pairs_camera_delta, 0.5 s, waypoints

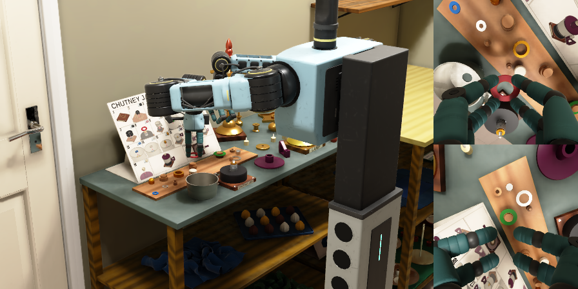R 15 -72 2274, 0 93 36, 41 33 -85, 17, tips 19 -17 109, 19 16 109, -19 16 109, -19 -16 109. L -74 21 2094, -1 93 37, -7 -37 93, 15, tips 19 15 131, 19 -17 131, -19 -16 131, -19 15 131. Base. Camera 887, -1 -93 -36

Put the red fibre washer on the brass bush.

R: position x=+0 y=+0 z=+1 grip=-1 thumb thumb_x=+0 thumb_y=+1 thumb_z=-1 index index_x=+0 index_y=+0 index_z=+0 middle middle_x=+0 middle_y=+0 middle_z=+0 ring ring_x=+0 ring_y=+0 ring_z=+0 | L: position x=+129 y=+9 z=+4 rotation rx=-0.3 ry=+0.4 rz=-0.9 grip=-15 thumb thumb_x=+0 thumb_y=-7 thumb_z=-2 index index_x=+0 index_y=+10 index_z=-4 middle middle_x=+0 middle_y=+11 middle_z=-4 ring ring_x=+0 ring_y=-10 ring_z=-4 | base forward=+0 left=+0 turn_left=+0.0
